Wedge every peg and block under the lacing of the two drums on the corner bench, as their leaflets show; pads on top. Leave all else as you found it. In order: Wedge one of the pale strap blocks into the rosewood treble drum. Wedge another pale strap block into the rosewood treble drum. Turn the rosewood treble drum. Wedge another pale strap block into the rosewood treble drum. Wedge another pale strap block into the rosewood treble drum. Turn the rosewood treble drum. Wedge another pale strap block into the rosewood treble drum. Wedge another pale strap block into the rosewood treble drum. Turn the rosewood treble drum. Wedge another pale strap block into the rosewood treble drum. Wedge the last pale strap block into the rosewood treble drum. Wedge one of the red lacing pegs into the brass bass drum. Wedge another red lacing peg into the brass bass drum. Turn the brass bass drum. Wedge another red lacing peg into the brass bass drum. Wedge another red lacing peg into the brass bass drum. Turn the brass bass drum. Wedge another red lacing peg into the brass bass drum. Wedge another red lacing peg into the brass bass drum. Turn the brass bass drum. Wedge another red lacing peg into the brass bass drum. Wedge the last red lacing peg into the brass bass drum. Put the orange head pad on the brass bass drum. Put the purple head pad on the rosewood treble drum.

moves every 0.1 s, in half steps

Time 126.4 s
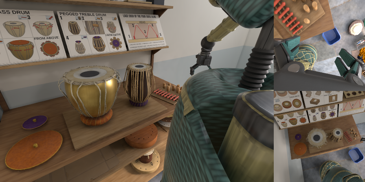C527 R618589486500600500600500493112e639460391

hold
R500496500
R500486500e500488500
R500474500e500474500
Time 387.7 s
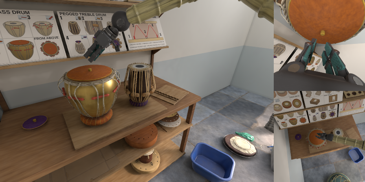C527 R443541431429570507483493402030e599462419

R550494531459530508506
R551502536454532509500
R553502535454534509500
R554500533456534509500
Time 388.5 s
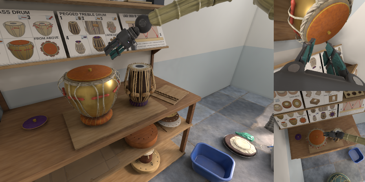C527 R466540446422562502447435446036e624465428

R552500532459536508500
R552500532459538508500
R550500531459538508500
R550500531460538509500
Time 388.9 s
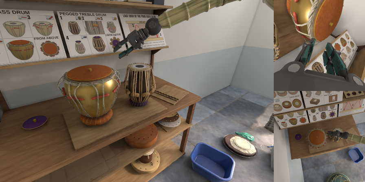C527 R477540454418557505443419486036e634463429

R549502533462540509500
R549502533463540508500
R549500533463540508500
R551500534463542508500
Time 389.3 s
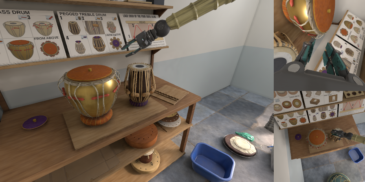C527 R489541461417554514450417526036e641457425

R553500535465544508500
R551500534467544509500
R553500535467544507500
R553502535467546507500
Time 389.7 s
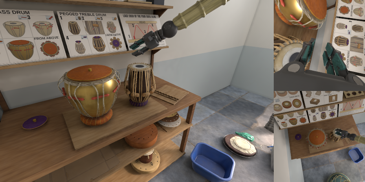C527 R499541469419553525468425557036e643448418

R553500537469548508500
R553502535471548509500
R555500535473548509500
R556500538476550508500
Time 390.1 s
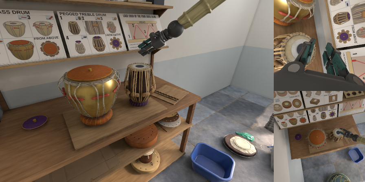C527 R513541478428555541502442581036e641438410

R555502535476550508500e457456450
R553502535477552511500
R555500535477552511500
R554500537477550511500
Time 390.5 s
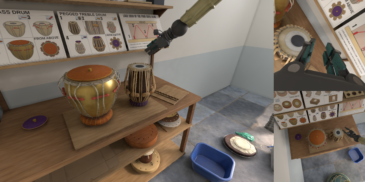C527 R525542486441559556539460583036e632430400

R551500534479550511500
R553502535479552511500
R553502535481552512500
R553500535482552515500
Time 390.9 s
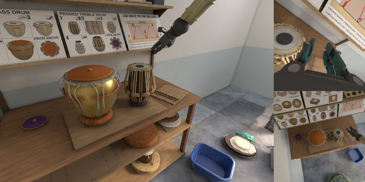C527 R537542494458564565571478567036e619425390

R552500532482552515500
R552502532482552515500
R545502529484546513500
R534500523488536510500
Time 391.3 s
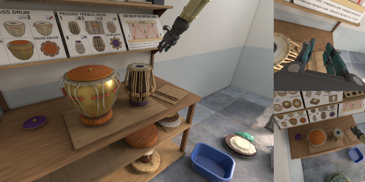C527 R549543502475569568592496538036e600425379

R524500515492526505500
R511500506
R500500500500504500500
hold
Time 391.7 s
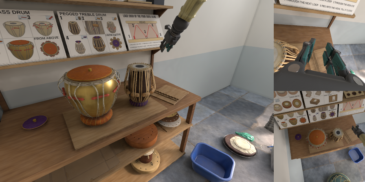C527 R552543504481571568596500527036e589427374

hold
R500498500 B502500504
R501498498 B512500516
B526501533
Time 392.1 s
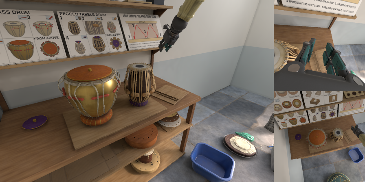C527 R546542503479570568596501529036e585427375

R485506499 B538502547
R481506499 B545502554
B545502554
B540502549
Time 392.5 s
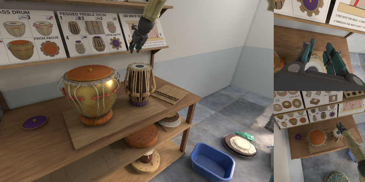C527 R497544495471571564591500542036e550428371

B528501535
R508496496 B514500517
R513496500
R514496503 B502500502
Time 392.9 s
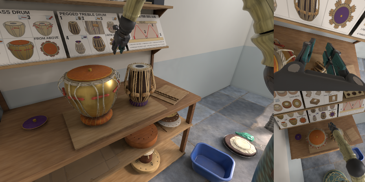C527 R470543486466571562587500549036e535428368

B502500503
B503500505
B504500506
B504500506
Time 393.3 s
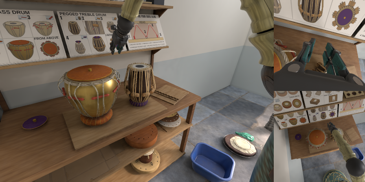C527 R466543485465571561587500550036e534427368

B505500506
R501498498 B506500508
B507500509
B508500510
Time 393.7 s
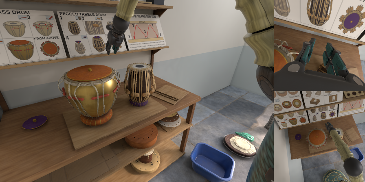C527 R458543482463571560585500552036e529427367

B509500511
B509500511
B509500511
B510500513
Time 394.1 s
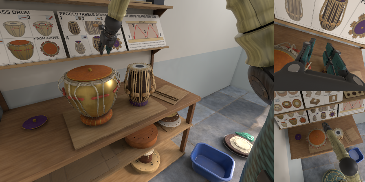C527 R449543478461570559584500555036e522427365

B510500513
B510500513
B511500513
B511500513
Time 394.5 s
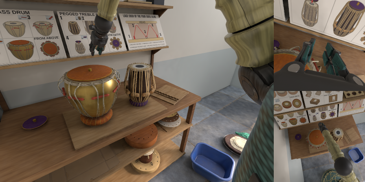C527 R435543472459570558581500558036e514427362

B511500514
B511500514
B510500513
B510500513
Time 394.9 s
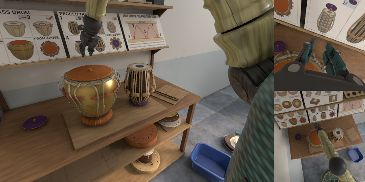C527 R422543465456571556579500562036e505427359

B510500513
B510500512
B509500511
B508500511
